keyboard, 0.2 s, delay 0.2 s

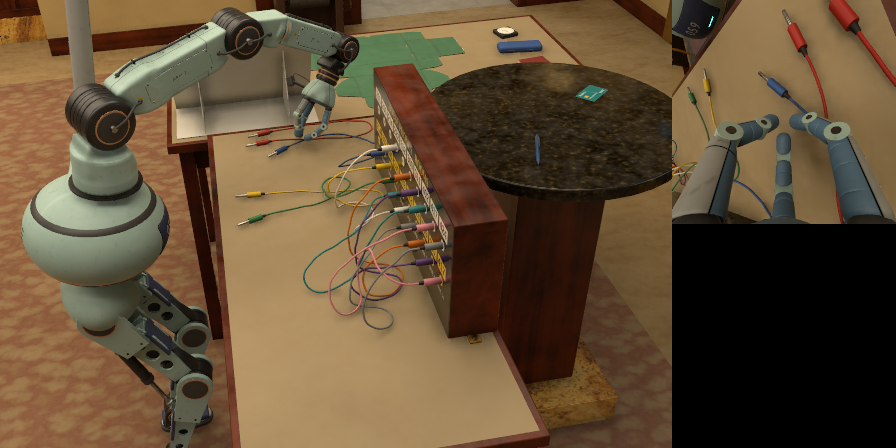R -134 1043 1880, -45 78 -43, 57 62 54, 16, tips 0 -15 147, 14 8 147, -14 8 147. Base. Camera 1085, -2 58 81, 100 4 0

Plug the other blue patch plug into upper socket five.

> a7 s2 x1
